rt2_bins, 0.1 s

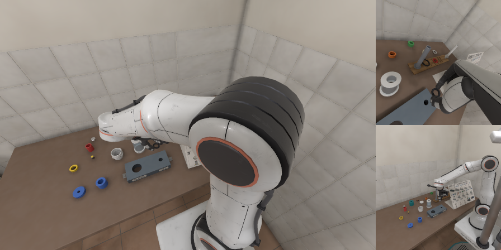R 487 90 147, 1 -2 -100, 47 -88 2, 12, tips 22 43 176, 22 90 178, 9 62 97, -14 59 86, -31 57 78. Base. Camera 15 125 737, 64 -28 -71, -40 -92 0

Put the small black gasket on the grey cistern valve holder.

0 125 128 111 128 128 129 239 128 128 128 128 128 128 128 128 128 128 128 128 128 128 128 128 128 128
